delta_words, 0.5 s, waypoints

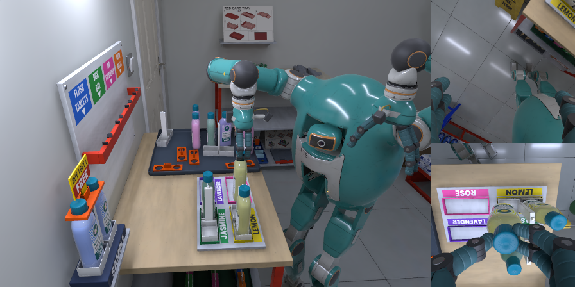R 76 436 750, 0 100 -2, 9 -2 -100, 20, tips 0 -18 144, 12 19 146, -12 19 146. L 404 360 614, 0 100 0, -58 0 81, 126, tips 0 75 145, 12 -74 147, -12 -74 147. Base. Camera 676, 0 47 88, 100 0 0

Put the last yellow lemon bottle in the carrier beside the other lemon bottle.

R right 1 down 28 near 11 close 15t500524489i500479492m500480492 L away 1 tipaway 0 B500500500
